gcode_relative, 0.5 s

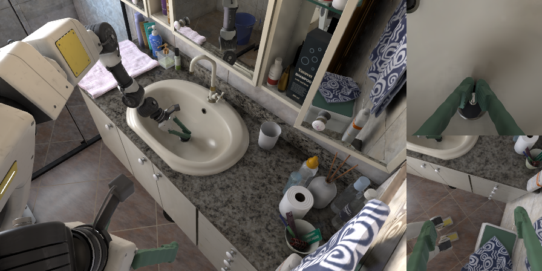R 426 -12 1272, 14 41 -90, 97 -25 4, 124. L 410 666 717, 69 2 -72, 3 -100 -1, 3. Camera 553 -154 1770, -5 62 -79, 99 10 2

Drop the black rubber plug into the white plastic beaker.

T2 G91 G1 X0.3 Y0.0 Z7.8 A0.0 B0.0 C0.0 S27.0
